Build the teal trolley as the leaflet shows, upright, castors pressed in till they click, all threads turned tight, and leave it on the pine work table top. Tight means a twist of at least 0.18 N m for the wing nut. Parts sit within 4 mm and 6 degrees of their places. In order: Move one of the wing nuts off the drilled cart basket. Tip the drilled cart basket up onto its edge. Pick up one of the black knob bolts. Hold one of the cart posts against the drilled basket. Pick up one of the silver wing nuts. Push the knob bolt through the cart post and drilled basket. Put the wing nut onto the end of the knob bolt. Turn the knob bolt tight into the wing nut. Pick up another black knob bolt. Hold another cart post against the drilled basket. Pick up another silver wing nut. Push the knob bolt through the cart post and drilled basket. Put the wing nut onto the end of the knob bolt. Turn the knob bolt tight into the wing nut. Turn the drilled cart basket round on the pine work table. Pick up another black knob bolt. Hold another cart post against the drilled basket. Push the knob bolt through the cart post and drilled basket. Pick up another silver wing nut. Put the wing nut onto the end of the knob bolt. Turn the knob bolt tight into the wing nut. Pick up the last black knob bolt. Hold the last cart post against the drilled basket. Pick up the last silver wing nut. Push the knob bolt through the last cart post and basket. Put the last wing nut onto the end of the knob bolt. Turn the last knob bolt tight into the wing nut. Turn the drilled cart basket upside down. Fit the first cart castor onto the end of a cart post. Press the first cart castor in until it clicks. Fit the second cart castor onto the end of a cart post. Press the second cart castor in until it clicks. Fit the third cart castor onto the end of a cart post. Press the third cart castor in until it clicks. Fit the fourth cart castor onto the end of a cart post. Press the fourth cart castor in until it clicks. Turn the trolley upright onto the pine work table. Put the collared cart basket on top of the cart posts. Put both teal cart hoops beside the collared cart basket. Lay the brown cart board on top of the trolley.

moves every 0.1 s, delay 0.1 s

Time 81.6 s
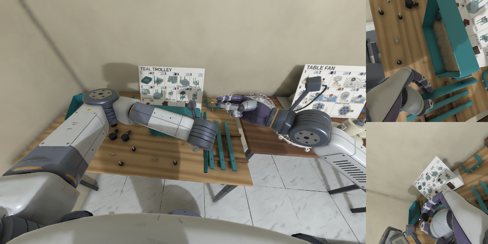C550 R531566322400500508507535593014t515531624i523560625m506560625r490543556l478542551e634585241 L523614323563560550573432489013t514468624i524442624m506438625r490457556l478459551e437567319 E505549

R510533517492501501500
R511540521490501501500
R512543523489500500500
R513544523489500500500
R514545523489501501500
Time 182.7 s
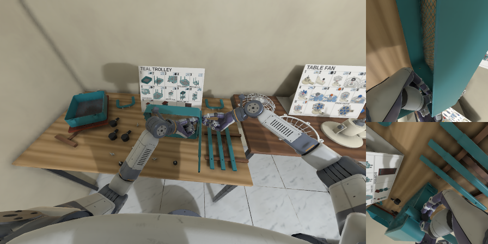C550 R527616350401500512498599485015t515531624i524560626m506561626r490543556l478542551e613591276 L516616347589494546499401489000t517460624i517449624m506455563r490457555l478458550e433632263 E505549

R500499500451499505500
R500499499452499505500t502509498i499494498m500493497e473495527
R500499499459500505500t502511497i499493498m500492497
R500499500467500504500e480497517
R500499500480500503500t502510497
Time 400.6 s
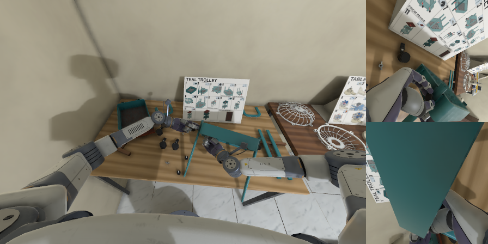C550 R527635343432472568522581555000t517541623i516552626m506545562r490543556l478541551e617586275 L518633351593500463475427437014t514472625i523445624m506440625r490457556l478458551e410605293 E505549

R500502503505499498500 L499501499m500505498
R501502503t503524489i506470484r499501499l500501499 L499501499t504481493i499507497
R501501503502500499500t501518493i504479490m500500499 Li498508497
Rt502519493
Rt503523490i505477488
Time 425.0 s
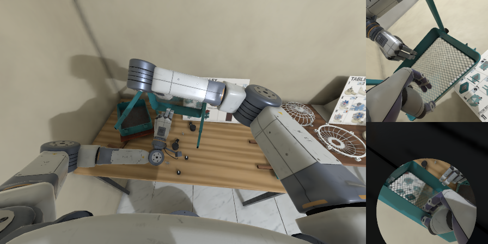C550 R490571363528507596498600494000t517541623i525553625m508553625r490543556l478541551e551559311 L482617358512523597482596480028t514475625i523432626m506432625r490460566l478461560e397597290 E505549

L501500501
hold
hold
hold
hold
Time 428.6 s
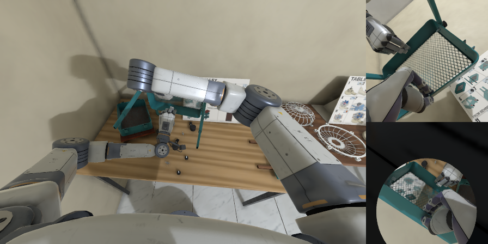C550 R490571363528507596498600494000t516541623i523553625m507553625r490543556l478541551e551559311 L487619366514524596488597477000t514463624i522450626m506450623r490460564l479461558e403598294 E505549

Lt506463481i496518491m500511494r500500497l501500498
Ll501500498
Lr500500497l500500498
hold
Lr500499497l500500498
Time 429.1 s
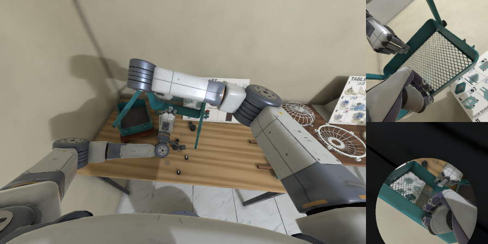C550 R490571363528507596498600494000t516541623i523553625m507553625r490543556l478541551e551559311 L487619366514524596488597478000t515463624i525450626m504450623r490460560l479461554e403598293 E505549

R501498498500500501500 L500499500500500501500
R504498498501500503500t499523489i496481490e508499500 L499498500500500503500
R509498497502499507500e518495501 L498497500501499507500t504464481r499499499l500499499
R515497496503498511500e530493501 L497496500502499511500
R520498495504498514500e538496499 L497495501503498514500
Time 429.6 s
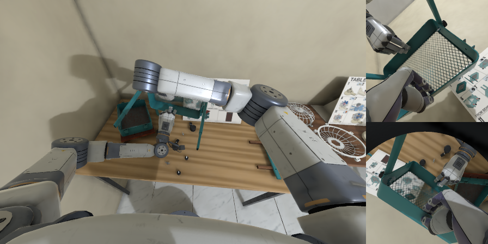C550 R493570362526507596488599496000t516541623i524553625m507553625r490543556l478541551e558557311 L486618366511523597479596480000t515463624i525450626m504450623r490459557l478460552e402597294 E505549

R522498495504498516500e541502496 L496492502504498516500r500499499l500499499
R523500495504498517500e542511493 L496492501504498517500
R523501495504498517500e539514491 L496491500503498517500
R522501495504498517500e540519488 L496490500503498517500i493519490r500498499l500499499
R522502496504498517500e539521485 L496488500503497517500
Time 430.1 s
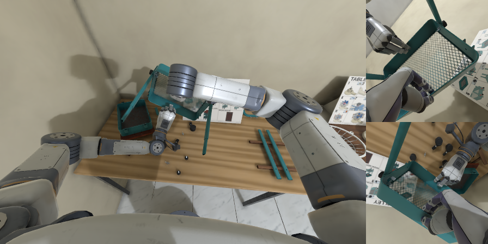C550 R504571360521507598460592502000t516541623i524553625m507552625r490543556l478541551e576561308 L483614367502518598454587485000t515463624i525450626m504450623r490458556l478459551e398592295 E505549

R522503496504498517500e537519483 L497488500503497518500
R521504496503498516500e536520481 L498488499503498518500
R521505497503497517500e535522477 L498487499503498517500
R520506498504497517500e535522474 L498485499503497517500
R520507497504498517500 L500486498502497517500
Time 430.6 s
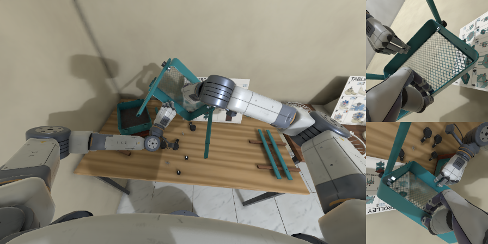C550 R515574359514507599433574504000t516541623i524553625m507552625r490543556l478541551e596573298 L482607367493511599428569487000t515463624i525450625m504450623r490457556l478458551e394585296 E505549

R519507497503498517500 L500485498502497517500
R518508498503497517500 L500484498502497517500
R517509499503497517500 L501484498502497518500e498483505
R517509499502498517500 L503484498502497517500e499483506
R516510499502498517500 L503484497502497517500t503464481i493520490m501511493e500483506
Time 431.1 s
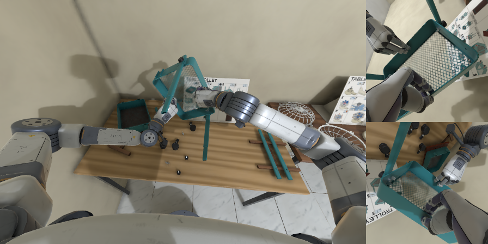C550 R526579359507506600411545504000t516541623i524553625m507552625r490543556l478541551e614585279 L482598366485502599409540486000t515463624i525450626m504450623r490457556l478458551e391575298 E505549

R515510499503497517500 L504484497502497517500
R514511499502497518500 L504483497502497518500
R513511500502497518500 L506483497501497518500t502464481i493521489m499510494
R512512500502498517500 L506482497501496518500
R511512500502498517500 L508483497501496518500
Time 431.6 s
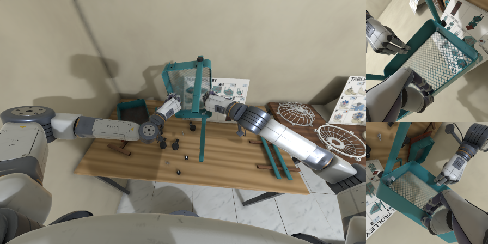C550 R533586359500504600401514500000t516541623i524553625m507552625r490543556l478541551e620594263 L485589364481493598402509482000t516462624i524449626m508449623r490457556l478458551e393567301 E505549

R510512501502497518500 L509483496501497518500e511478512
R509512501502497518500 L509482496501497517500m497510495e513477512
R508512500501497517500 L510483497501496517500e516478513
R507512500501497518500 L511483497501496518500e517478513
R506512501501498518500 L512483496501497518500m500512493e520477512
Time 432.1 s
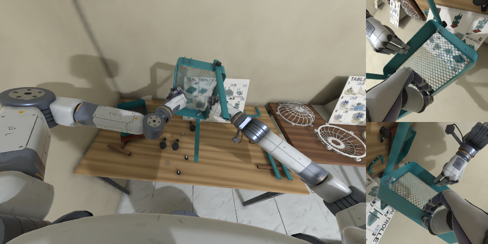C550 R537592360494501600401484495000t516541623i524552625m507552625r490543556l478541551e619603254 L490582363480486597405480477000t515462624i524449626m505449623r490457556l478458551e398558306 E505549

R505512501501498518500 L513483497501497518500e523475512
R504511500501498517500t498525488i496483491 L514483497501496518500
R503511500500498517500 L514485497501496518500m501513492
R502511500500497518500 L515485497501496517500
R501510500500497518500 L516485497500496517500
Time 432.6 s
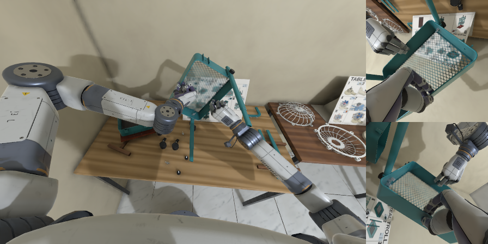C550 R539599360490498599412453490000t516540623i521552624m507552625r490543556l478541551e611614247 L498573361481478596418450472000t516462624i524449626m506449623r490457556l478458551e410545313 E505549

R500510500500498517500 L517485497500497518500i493522489m498510495
R499508500500498517500 L517486497500497518500e532473504
R498508500500497518500 L518486498500496517500e534475503
R497507500500497518500 L519487498500496517500
R497507500500498517500 L519489498500497517500
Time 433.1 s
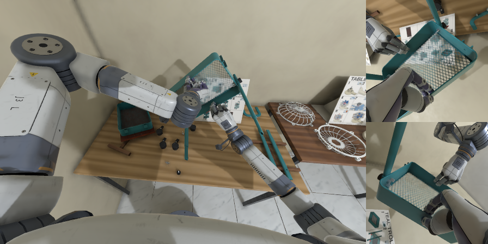C550 R538604361486494599433427486000t516540623i520552624m507552625r490543556l478541551e603621245 L508566360485473595440426469000t516461624i524448626m507448624r490457556l478458551e426532316 E505549

R496506499499498518500 L519489498500497518500
R495505498499497518500 L520489498500496518500t502465482m498512494
R494504498499497518500 L521490498500497518500
R494503498499497517500 L522491499500497517500i493523488m500513493
R494502498499498517500 L521493499500497517500m502515490
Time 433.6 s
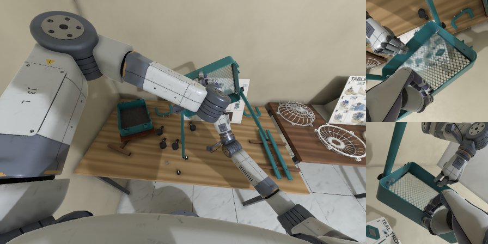C550 R535607361483490598465408484000t516540623i520552624m507551625r490543556l478541551e591628245 L520561359490469595472409468000t515461624i524448626m502449624r490457556l478458551e447523315 E505549

R493501498499498518500 L521493499500497517500
R493500497499497517500 L520494499499497517500i493523488m501514492e530502497
R494500497499497516500 L519495500499497516500m499511494e526511500
R495500498499498512500 L515497501500498513500e520512500
R496499498499499508500t498526487i499484493m497481487 L511498500500499509500e514509500
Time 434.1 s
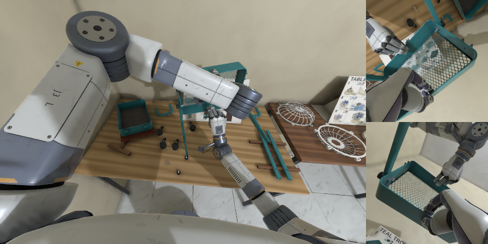C550 R532608360482487597492401485000t515540623i520552624m507551625r490543556l478541551e583631245 L530559359494470595499405470000t515462624i524449626m507449624r490457556l478458551e460524314 E505549

R498499498499500505500 L505498499501499505500e508506500
L502497499
Ri497486493 L500498500
hold
hold
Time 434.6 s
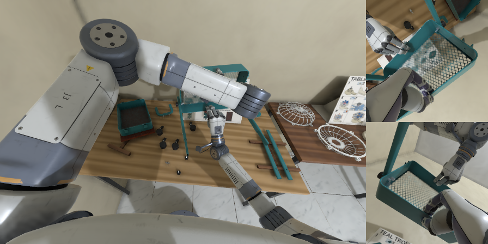C550 R532607360482487598498401486000t515540623i522551625m506551624r490543556l478541551e580632245 L533559359495469595505405470000t515462624i524449626m507449624r490457556l478458551e464526314 E505549

R499501499t499514494i500493497m499490494
Rt501500500i501500500m500499500
R500500499t500498500i501502500m500502500
Rt499496500i500504500m500504500
Rt499490500i501512501m500513500r500499502l500499501
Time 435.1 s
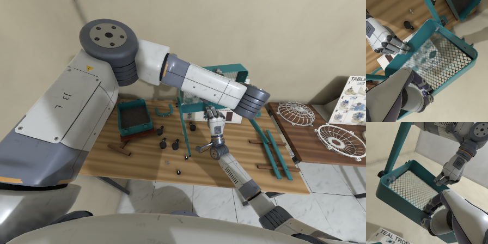C550 R532607360482487598498401486002t516537623i522554625m507554625r490543556l478541551e579632245 L532559359495469595505405470000t515461624i524448626m507448624r490457556l478458551e464526314 E505549

Rt499485500i501516500m500517499r500497503l501497503
Rt500490501i501512500m499512500r500498506l501498505
Rr500499504l500499503 Lt503468483i493524488m498513493
Rl500500502
Rr500500502l500500502 Lt504468483m499515491
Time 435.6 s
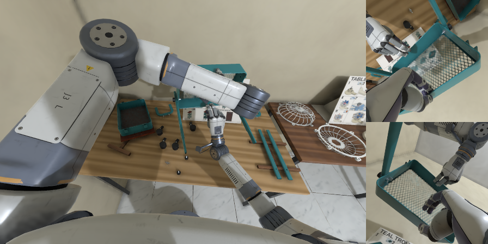C550 R532608360482487598498401486030t515524624i524569625m506569625r490540562l478539555e580632244 L532559359495469595506405469000t514460624i524448626m504447624r490457556l478458551e464526314 E505549

Lm501517489
Rr500500502
R500499498r500500502l501500502 Li494525487m500514492
R500500495 Lm499512493
R501501489r500500502l500500502
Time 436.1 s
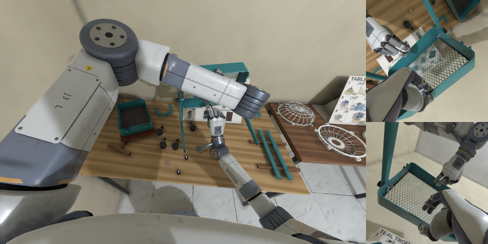C550 R532607359482487598498401487030t515524624i524569625m506569625r491540564l479539558e580632244 L532559359495469595506405469000t515460624i523448626m506448624r490457556l478458551e464526314 E505549

R503501482e509500486 Lm500514492
R505502476 Lm502517489
R504503473
R504503476 Lm499514492
R502501483 Lm499512493
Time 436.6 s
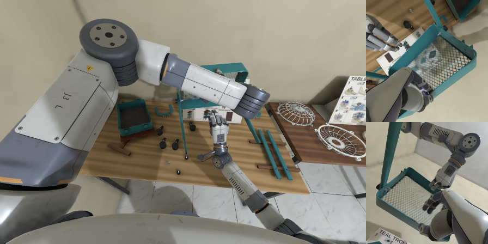C550 R534609348482487598498401487030t515524624i524569625m506569625r491540566l478539560e583632236 L532559359495469595506405469000t515460624i524448626m507448623r490457556l478458551e464526314 E505549

R501500490
R501500496 Li493525487m499514492
Lm503518488
Lt503468483m502516490
Lm499512493
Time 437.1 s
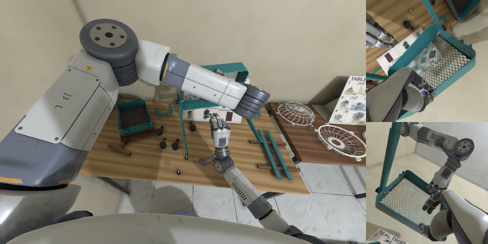C550 R534609345482487598498401487030t515524624i524569625m506569625r491540566l478539560e585632231 L532559359495469595506405469000t516460624i524448626m506449623r490457556l478458551e464526314 E505549

hold
Lm499513492
R499499499 Lm500515491
Lm499513492
Lm497511494
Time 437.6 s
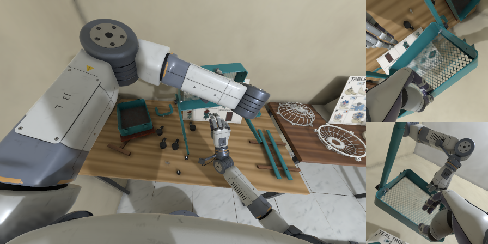C550 R534609345482487598498401486030t515524624i524569625m506569625r491540566l478539560e585632231 L532559359495469595506405469000t515460624i524448626m508448624r490457556l478458551e464526314 E505549

hold
hold
R504502501498500501500 Lt503468484m500515492
R509506505495500501500
R516512510491500502500
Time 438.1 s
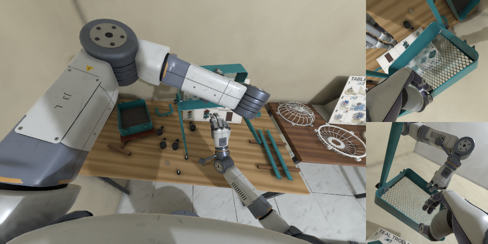C550 R535610345482489598499401489030t515524624i524569625m506569625r491540566l478539560e585632231 L532559359495469595506405469000t514460624i524448626m505448624r490457556l478458551e464526314 E505549

R522517514488500504500
R526520516485500505500
R529521516484499505500
R530522513484499506500
R530522511484500507500
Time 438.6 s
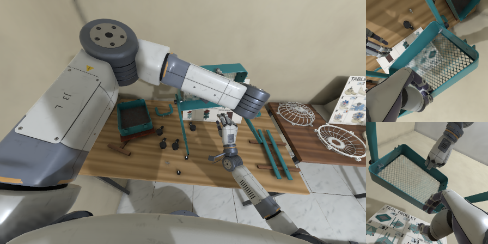C550 R550623354481515597508402517030t515524624i524569625m506569625r491540566l478539560e590630229 L532559359495469595506405469000t514461624i524448626m505449624r490457556l478458551e464526314 E505549

R529520509484500507500 Lt504467483i493525486
R530519507484500508500e510495495
R530519505485499509500e511495495
R530519503485499510500e508496494 L500498499
R529518501485499510500e506497493
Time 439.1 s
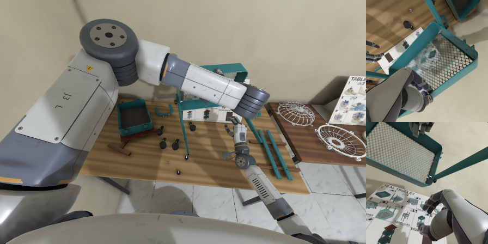C550 R565634358476537590521412542030t515524624i524569625m506569625r491540566l478539560e594628227 L532559359495469595506405469000t514461624i523449626m505449624r490457556l478458551e464526314 E505549

R528516499485499511500e504497493
R528515497486499511500e502499492
R527513495486499512500e498501492
R525511494487499512500e492504492
R524509493488499512500e485507494
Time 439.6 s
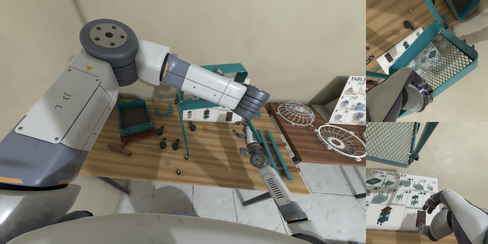C550 R579643357463553576537433564030t515524624i524569625m506569625r491540566l478539560e597627224 L532559359495469595506405469000t514461624i523449626m505449624r490457556l478458551e464526314 E505549

R522508491489499513500e485507495
R521506490489499513500e493503496
R521504489489499513500
R520501488489498514500
R519499486490497514500
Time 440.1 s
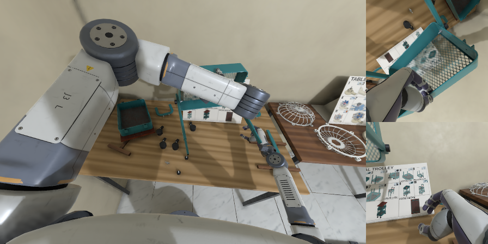C550 R591646350446557562549462578030t515524624i524569625m506569625r491540566l478539560e595628220 L532559359495469595506405469000t514461624i523449626m505449624r490457556l478458551e464526314 E505549

R518497485490497515500
R517493484490497515500
R515491484491497515500
R514489483492496515500
R514486481493496515500
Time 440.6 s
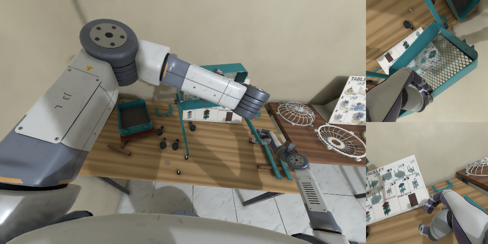C550 R599643342429550550552488585030t515524624i524569625m506569625r491540566l478539560e603623217 L532559359495469595506405469000t514461624i523449626m505449624r490457556l478458551e464526314 E505549

R512482480493495515500
R511480479493494515500
R512477477494493515500
R511476475494493515500
R510472474494492515500
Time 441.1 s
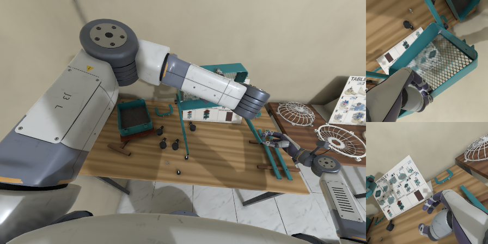C550 R605631329411530535541516590030t515524624i524569625m506569625r491540566l478539560e612615212 L532559359495469595506405469000t514461624i523448626m505449624r490457556l478458551e464526314 E505549

R510470472495491515500
R510467469496490515500
R509465467496490514500
R508467467496489512500
R507469469497489511500
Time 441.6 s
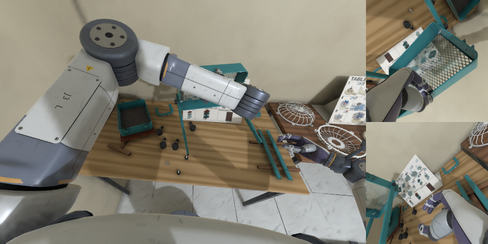C550 R610614314402510519521531593030t515524624i524569625m506569625r491540566l478539560e617609207 L532559359495469595506405469000t514461624i523448626m505449624r490457556l478458551e464526314 E505549

R505477478499492508500
R503485485499495505500
R502493493
R501498497
hold
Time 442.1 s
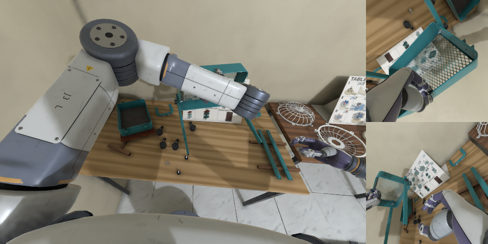C550 R612605304400500508508535593030t515524624i524569625m506569625r491540566l478539560e619605205 L532559359495469595506405469000t514461624i523448626m505449624r490457556l478458551e464526314 E505549

hold
L503502499500501500500e501504501
L506507498499502500500e503512503
L511514497498503500500e504525506
L516519496498504500500e506536507
L520524495498504500500e509541505
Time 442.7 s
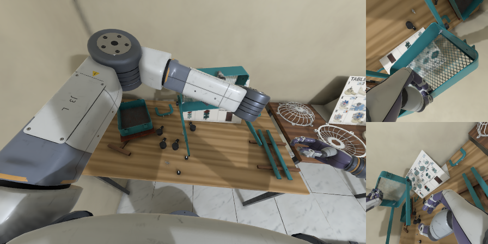C550 R612605305400500508508535593030t515524624i524569625m506569625r491540566l478539560e619605205 L536564358498472596504404472000t514461624i523449626m505449624r490457556l478458551e465537316 E505549

L522526494498505500500e512542502
L522528493498506500500e511541500
L521527494498506500500t504468484i493526486m500515491e511542497
L521527494497505500500e510541495
L521528495497505500500e509539493
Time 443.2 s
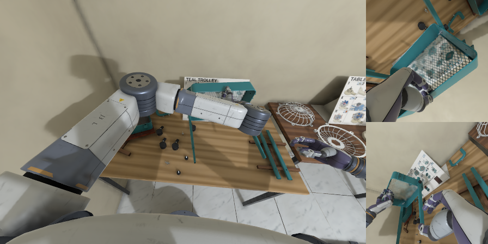C550 R612606305400500508508535593030t515524624i524569625m506569625r491540566l478539560e619606205 L548581356506477597501403477000t514461624i524449626m505449624r490457556l478458551e471561315 E505549

L521527495498505500500m499514492e508538491
L518526495498505499500e509536489
L515527495498504500500i493526485m499513492e507528490
L513526496499504500500m498511494e506524490
L512527497499503500500e505524489
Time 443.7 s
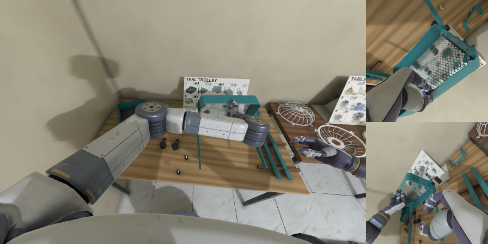C550 R612605305400500508508535593030t515524624i524569625m506569625r491540566l478539560e619605205 L558596354514482597499402482000t515461624i523449626m506449624r490457556l478458551e476578310 E505549

L511526497499503500500t504468484i493526486m498512493e505520490
L510523497499503500500m497509495e504519490
L508521497499502500500e504520489
L506515497m496511494
L504509498500501500500
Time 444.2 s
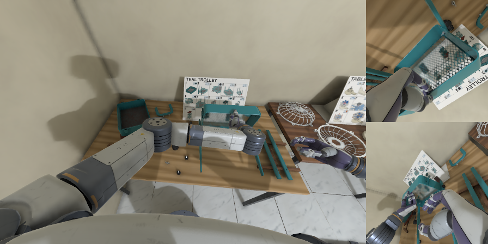C550 R612605305400500508508535593030t515524624i524569625m506569625r491540566l478539560e619605205 L564609353518484597498401484000t515460624i524448626m508448624r490457556l478458551e478587305 E505549

Lt505470485i492527485m498515492
L500500499500501500500m500518489
hold
L499498500t505469484m499515490
Lm499514492
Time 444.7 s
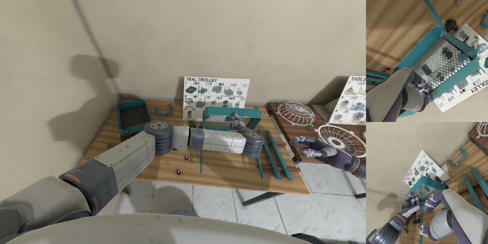C550 R612605305400500508508535593030t515524624i524569625m506569625r491540566l478539560e619605205 L565612352519484597497401485000t515460624i524448626m506448624r490457556l478458551e479588304 E505549

hold
hold
Lm500516489
hold
L500497500
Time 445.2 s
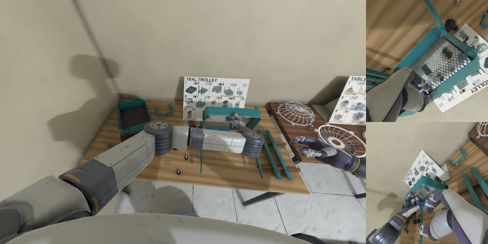C550 R612605305400500508508535593030t515524624i524569625m506569625r491540566l478539560e619605205 L565612352519484597497401485000t515460624i524448626m504448624r490457556l478458551e478588304 E505549

Lm499514491
hold
L499500499
L499502498m498513493
L499506497500499501500
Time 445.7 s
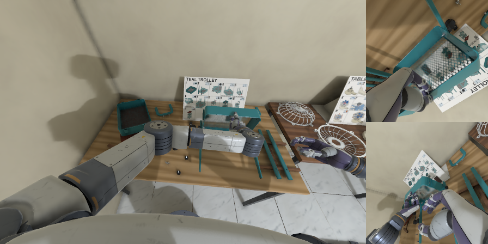C550 R612605305400500508508535593030t515524624i524569625m506569625r491540566l478539560e619605205 L565612352519484597497401485000t515460624i524449626m507448623r490457556l478458551e478589304 E505549

L499511496500498501500
L500513495i492527485m497511494
L500512496501499500500e503511492
L500509499500499501500e502511492
L500506502498499501500e501508494
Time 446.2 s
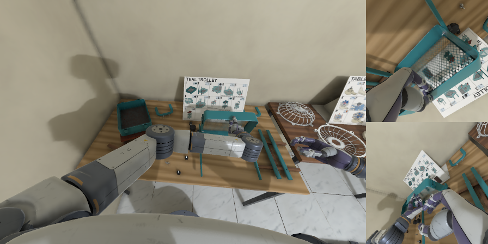C550 R612605305400500508508535593030t515524624i524569625m506569625r491540566l478539560e619605205 L564619351517485597499401485000t515460624i524448626m508448624r490457556l478458551e480593300 E505549

L500502503498500500500m497512493e500505497
L500500504498500500500
hold
L500498501499500501500
hold
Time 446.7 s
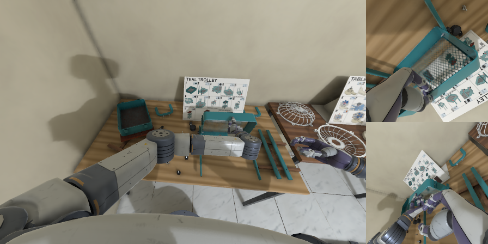C550 R612605305400500508508535593030t515524624i524569625m506569625r491540566l478539560e619605205 L565621353516488598499401488000t516460624i524448626m509448624r490457556l478458551e480595299 E505549

hold
hold
L500500499t502484494i496514494m498506497
Lt500501500i500501500m500501500
L500500499500500500500t500502500i500498500m500498500
Lt500504500i501493501m501496500
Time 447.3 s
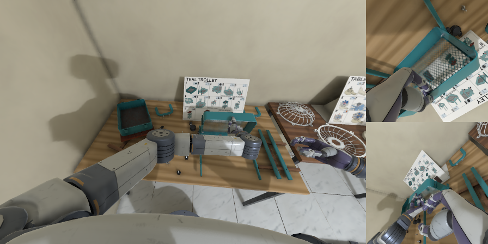C550 R612605305400500508508535593030t515524624i524569625m506569625r491540566l478539560e619605205 L565621353517489598499401489001t516462624i524446627m509447624r490457556l478458551e480594300 E505549

Lt500510500i499488499m501490500r500501502l500501501
Lt500515500i499483498m500483500r500504504l501503503
Lt500510500i499488499m498488501r500501505l501501504
Li500494500r500501503l501502504
Lm498499501r500499504l501501505
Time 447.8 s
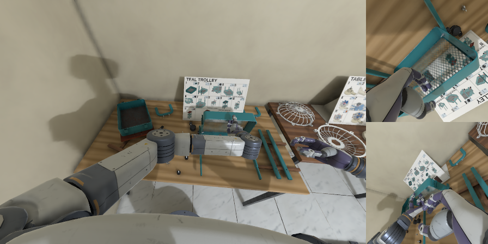C550 R612605305400500508508535593030t515524624i524569625m506569625r491540566l478539560e619605205 L565621353517489598499401489030t515475624i523430626m508431625r490459560l478460555e480594300 E505549

Li500501500
Lr500499503l500499503
Lr500500502l500500502
hold
L500500498r500501501
L499500493r500501501
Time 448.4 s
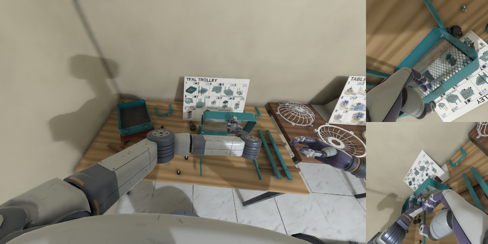C550 R612605305400500508508535593030t515524624i524569625m506569625r491540566l478539560e619605205 L565621353516489598500401489030t516476624i523430626m507430625r490458565l479461559e480594300 E505549

L497501487
L496502482r500501501
L496503478
L496502479
L497502485
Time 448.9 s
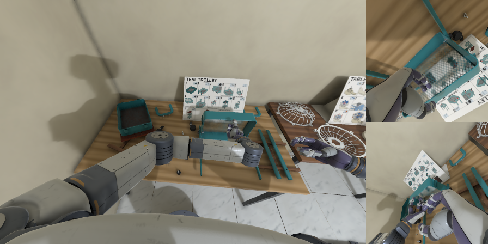C550 R612605305400500508508535593030t515524624i524569625m506569625r491540566l478539560e619605205 L563622344517489598499401489030t516476624i523430626m507430625r490460566l479461559e479598299 E505549

L499501492
hold
hold
hold
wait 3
L501501501
